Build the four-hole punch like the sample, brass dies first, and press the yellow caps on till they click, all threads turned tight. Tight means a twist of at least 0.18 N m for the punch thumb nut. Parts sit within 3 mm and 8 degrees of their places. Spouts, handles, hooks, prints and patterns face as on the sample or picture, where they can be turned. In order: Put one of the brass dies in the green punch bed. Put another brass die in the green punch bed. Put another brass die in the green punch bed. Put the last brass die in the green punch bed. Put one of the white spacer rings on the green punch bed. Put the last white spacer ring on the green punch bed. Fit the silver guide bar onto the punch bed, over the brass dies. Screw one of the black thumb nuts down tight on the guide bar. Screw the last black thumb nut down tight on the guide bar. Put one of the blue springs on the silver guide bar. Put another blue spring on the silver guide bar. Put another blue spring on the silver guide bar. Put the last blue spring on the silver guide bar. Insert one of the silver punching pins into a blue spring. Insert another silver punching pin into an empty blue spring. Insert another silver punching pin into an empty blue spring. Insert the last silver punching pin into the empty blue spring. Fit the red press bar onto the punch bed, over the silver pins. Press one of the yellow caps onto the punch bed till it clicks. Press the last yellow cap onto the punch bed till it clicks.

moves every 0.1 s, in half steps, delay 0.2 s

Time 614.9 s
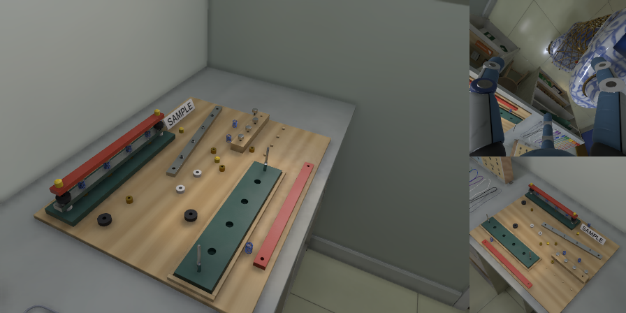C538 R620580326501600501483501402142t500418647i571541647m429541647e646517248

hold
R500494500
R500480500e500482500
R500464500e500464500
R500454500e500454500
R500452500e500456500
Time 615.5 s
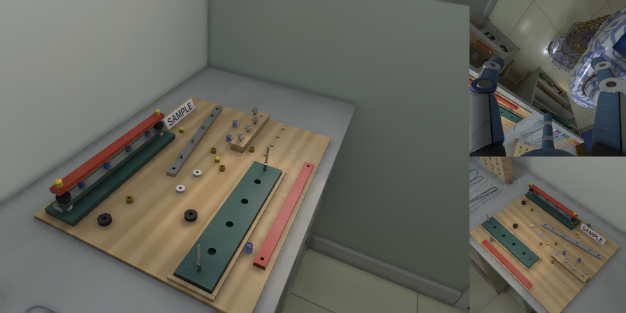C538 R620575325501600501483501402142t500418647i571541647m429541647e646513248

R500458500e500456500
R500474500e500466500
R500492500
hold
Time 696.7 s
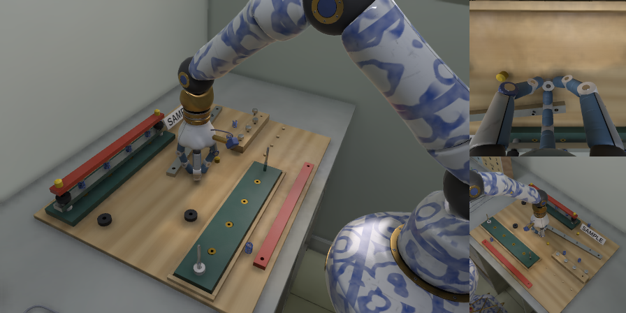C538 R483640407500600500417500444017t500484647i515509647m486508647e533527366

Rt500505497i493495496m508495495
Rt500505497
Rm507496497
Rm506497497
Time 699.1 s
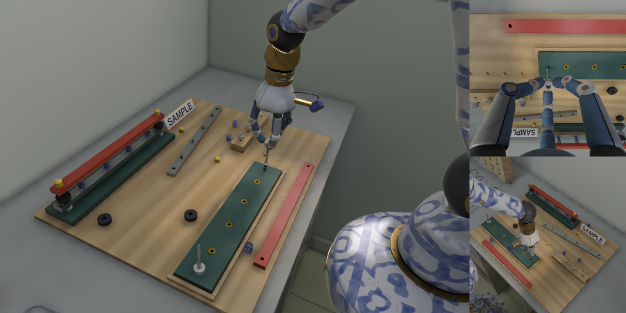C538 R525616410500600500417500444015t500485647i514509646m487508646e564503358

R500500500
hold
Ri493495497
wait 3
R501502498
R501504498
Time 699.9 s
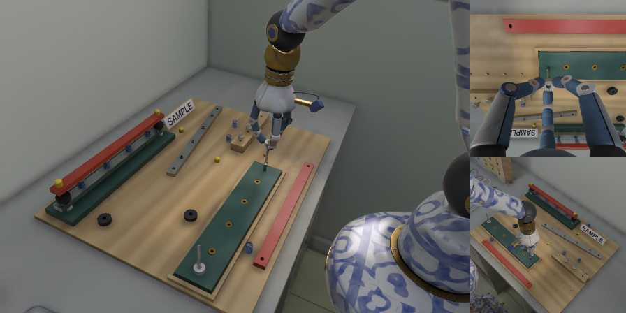C538 R525616410500600500417500444015t500485647i515509646m487508646e564503358

R500504500
R500506500
R500508500
R500510500
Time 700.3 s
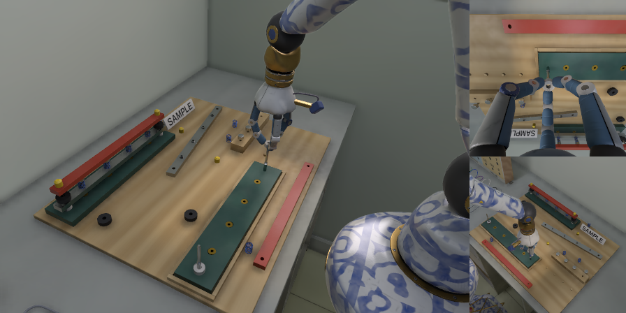C538 R525617410500600500417500444015t500485647i515509646m487508646e564503359

R500510500i492496496m506498498
R500508500
hold
hold
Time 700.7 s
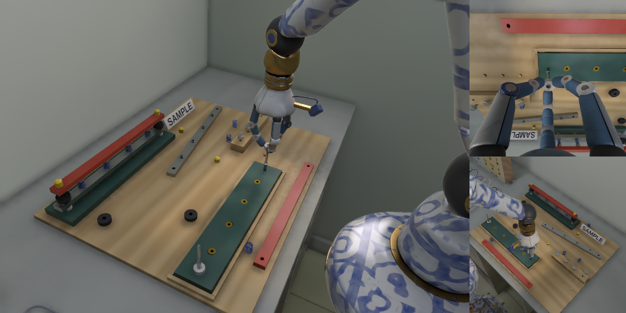C538 R525619410500600500417500444015t500485647i515509646m487508647e563504359

hold
R500514500
R500530500
R500546500e475514514
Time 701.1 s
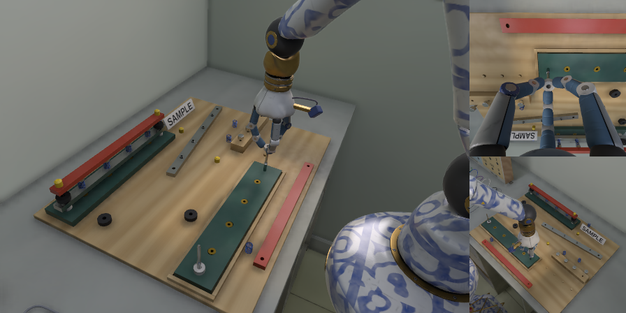C538 R525619410500600500417500444016t500485646i514509646m486508647e562504360

R502554501e472518517
R500552500e473520520
R500546500
R500534500
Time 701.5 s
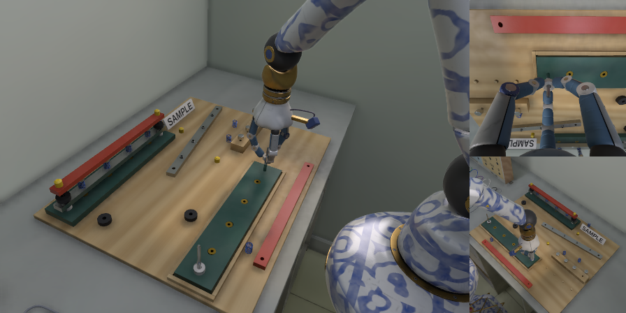C538 R525629410501600500417501444016t500485646i514509646m486508647e557508364

R500522500
hold
hold
hold
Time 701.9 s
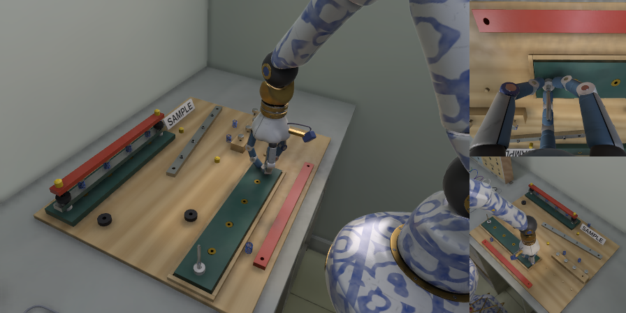C538 R525636410501600500417501444016t500485646i514509646m486508647e555510366

Rt500502499i496498498m504499498
Rt500499500i499500500m501500500
Ri501500500m499500500
Rt500499500i501501500m498501500
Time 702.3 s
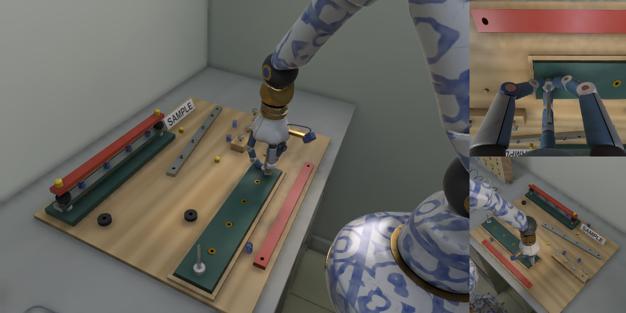C538 R525635410501600500417501444017t500485647i515509647m486509647e555510366

Rt500498500i502501500m498501500
Rt500497500i502501500m497502500
Rt500491500i507504500m493504500
Rt500487500i512506500m489506500
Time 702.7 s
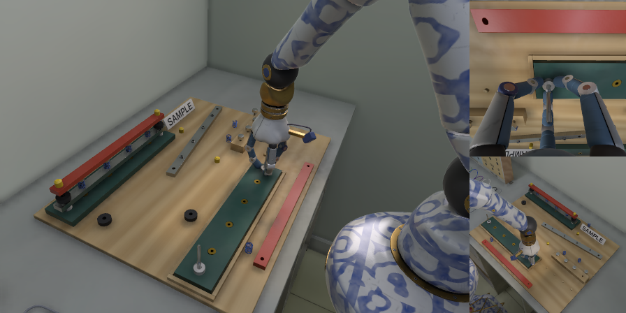C538 R525635410501600500417501444022t500482647i517510647m484510647e555510366

Rt500483500i515508500m486508500
Rm489506500
Ri506503500
hold
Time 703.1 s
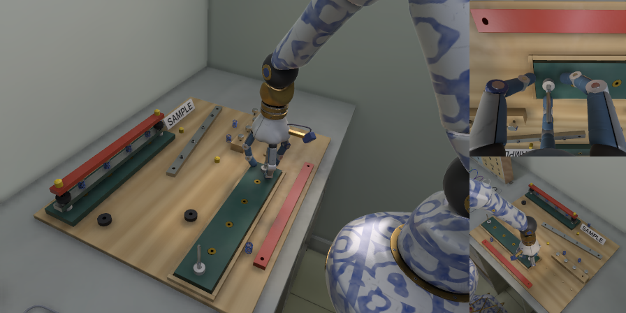C538 R525635410501600500417501444054t500465647i531518647m470517647e555510366

Rt500499500
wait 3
R500490500
R500470500
R500442500
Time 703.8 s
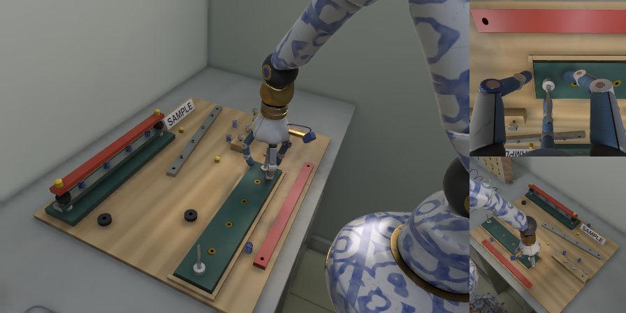C538 R525635410501600500417501444059t500462647i533519647m468519647e555510366

R500418500
R487410512500498500500
R464422531500496500500
R444446551498494499500
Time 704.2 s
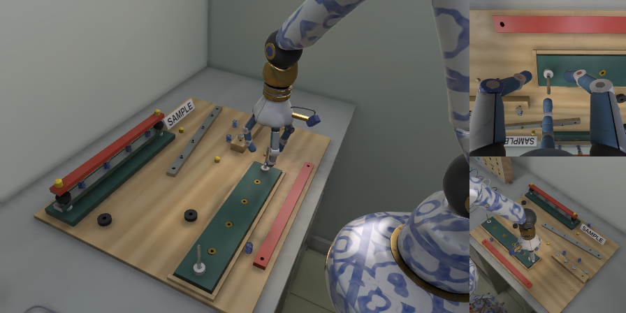C538 R524620410500600501417500444059t500462647i533519647m468519647e562504360

R430472565498492499500
R424494570500492500500
R422508571502492501500
R422518569502492501500
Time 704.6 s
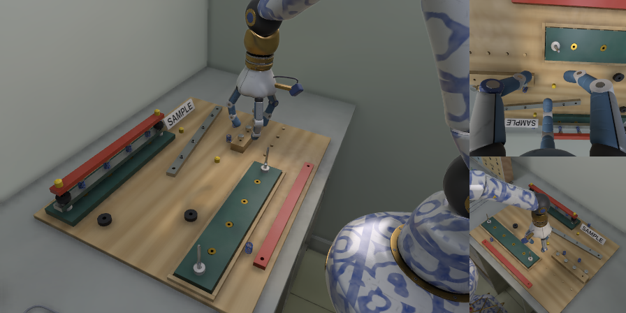C538 R511613423501600500420500440059t500462647i533519647m468519647e555510366

R424524570501492503500
R428528567501494503500
R433532562501494503500
R441534553502494501500
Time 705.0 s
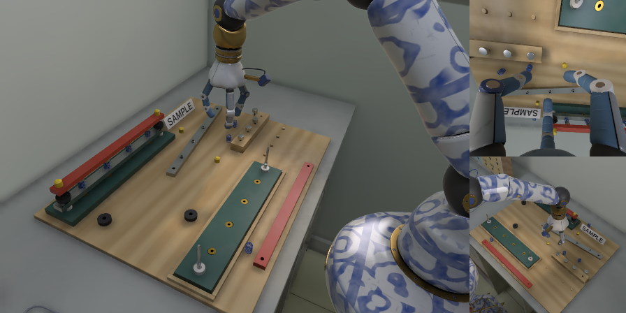C538 R495617437501600500423500436059t500462647i533519647m468519647e544525378

R453534544502494501500
R467530530
R480524518
R490514509
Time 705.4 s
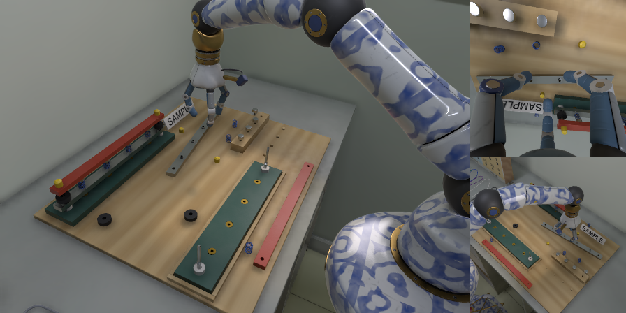C538 R485623446501600500426501433059t500462647i533519647m468519647e537540386

R497506503
hold
hold
hold
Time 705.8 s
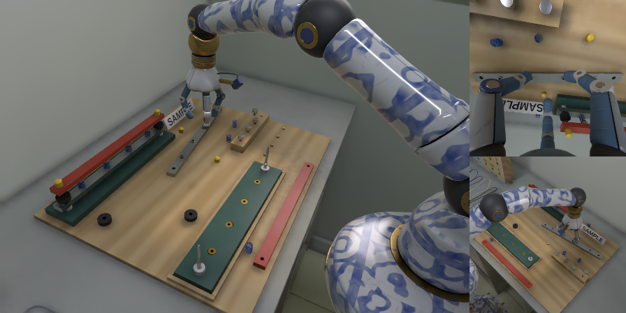C538 R484625447501600500426501433059t500462647i533519647m468519647e536543387

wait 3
R499518502
R497538503
R497554503
R499556502e488526504
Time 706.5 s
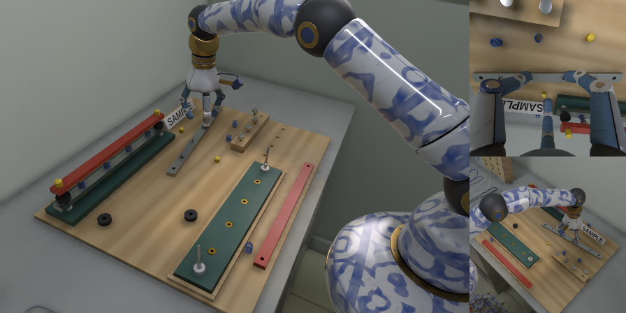C538 R484628447500600501426501433059t500462647i533519647m468519647e536545388

R502550501e489522502
R501538498
R501520498
hold
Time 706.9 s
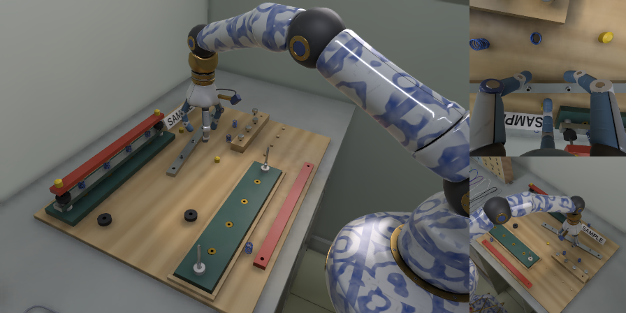C538 R484639447501600500426501433059t500462647i533519647m468519647e534549388

R500500500
hold
Rt500503500i497499500m503498500
Rt500506500i495498500m505497500
Ri495497500m505497500
Rt500506500i495497500m505497500
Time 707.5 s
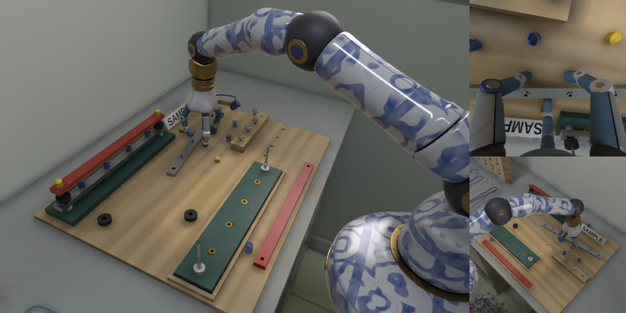C538 R484640447500600501426501433056t500464647i532518647m469518647e534550388

Rt500506500i495497500m505497500
Rt500506500i495497500m501500500
Rt500506500i495497500m500500499
Rt500506500i495497500
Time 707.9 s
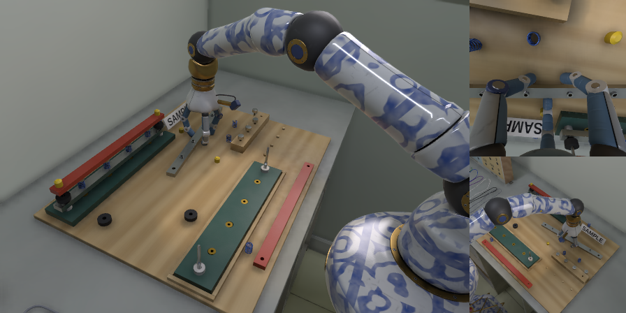C538 R484640447500600501426501433043t500472647i525515647m473516648e534550388

Rt500505500i495497500
Rt500505500i495497500
Rt500505500i495497500
Rt500505500i495497500
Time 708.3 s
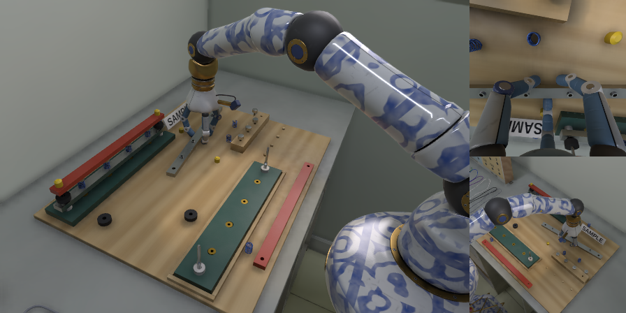C538 R484640447500600501426501433035t500479647i520511647m472516647e534550388

Rt500505500i495497500
Rt500505500i495497500
Rt500505500i495497500
Rt500505500i495497500
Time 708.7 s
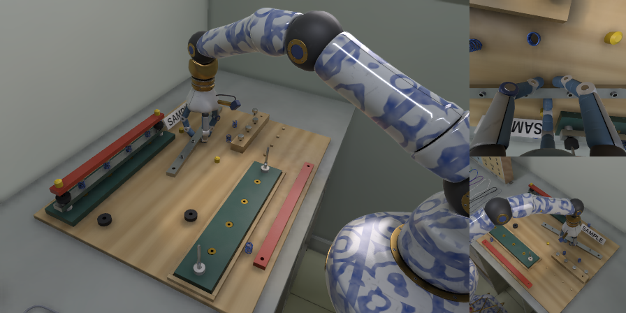C538 R484640447500600501426501433026t500485647i514508647m472516647e534550388

Rt500506500i495497500
Rt500506500i494497500
R500500500t500504499i496498499
Rt500512493i484491489m517491494
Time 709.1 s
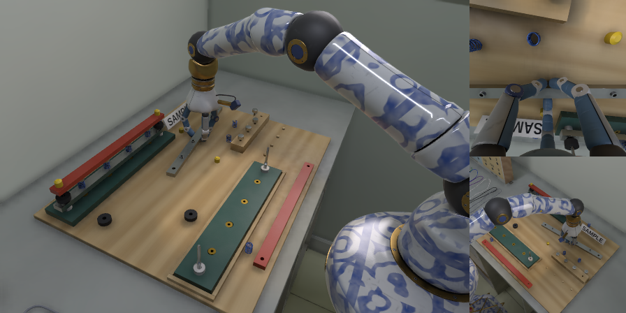C538 R484640447500600501426501433018t500492647i509505648m472516647e534550388

Rt500522484i472483475m531482484
Rt500529477i465479463m540477473
hold
Rt500525481i469481469m536479477
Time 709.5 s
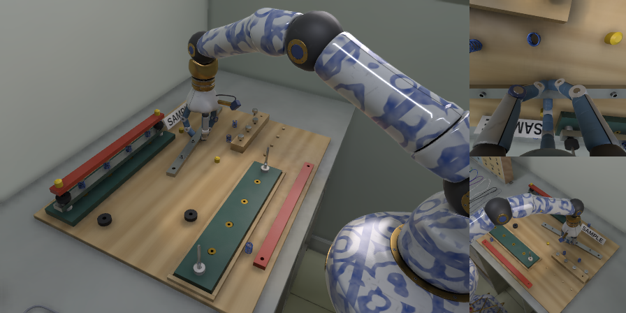C538 R484640447500600500426501433012t500495646i505503646m474515646e534550389

Rt500520486i474485477m529483484
Rt500519487i475485479m528484485
Ri475485478
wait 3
R500496500
hold
hold
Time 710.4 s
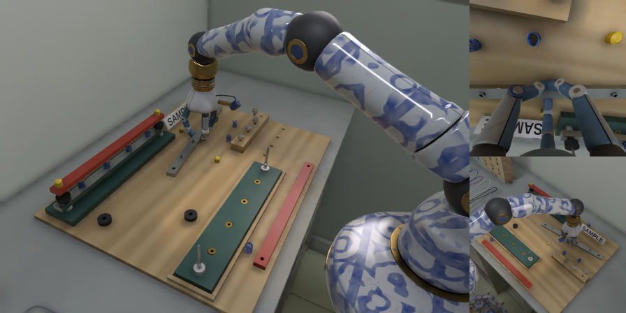C538 R484640447500600501426501433012t500495646i505503646m474515646e534550389

R501486498
R501472496
R505452487499502502500t500521485i473484476m530482483
R509438476t500524483i470483472m533480480
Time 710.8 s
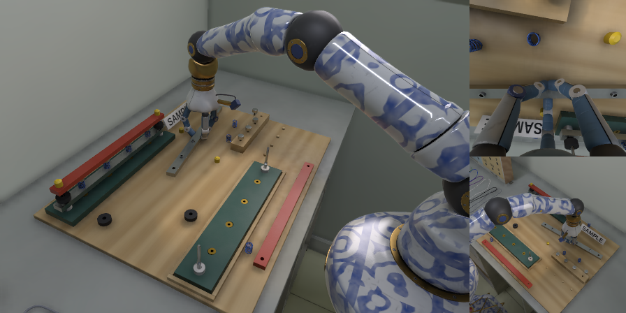C538 R484639447501600500426501433012t500495646i505503646m474515646e534548388

R515432456500504500500t500526480i468481468m536478476
R520436443500504500500t500527478i467480465m538478474
R524444432500504500500
R527454429500504500500t500527479
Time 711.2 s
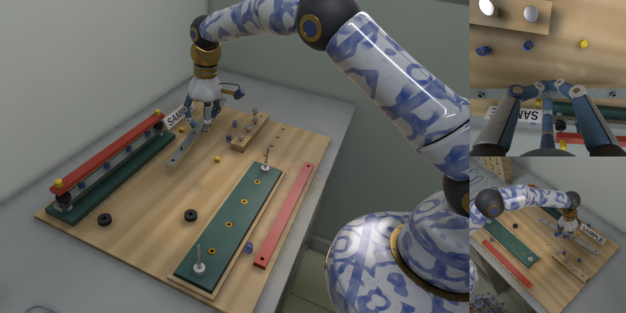C538 R486627439500600500424500435011t500495645i505503646m474515646e537535381

R527460425500504500500
R526464422498504499500
R526470420498504499500
R526474420498504499500
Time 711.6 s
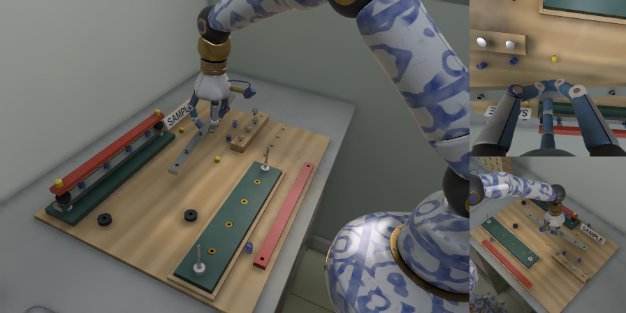C538 R492619424500600501422500437011t500495645i505503645m474515646e543520370

R529476419500504500500
R529478419500504500500
R529480419498504499500
R529482419498504499500
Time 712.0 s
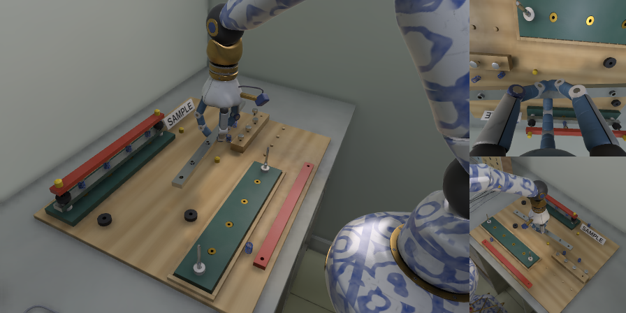C538 R498615407500600501420500439011t500495645i505503645m474515646e550510359

R526484420500504500500
R527488418500504500500
R529490419498504499500
R529494419498504499500
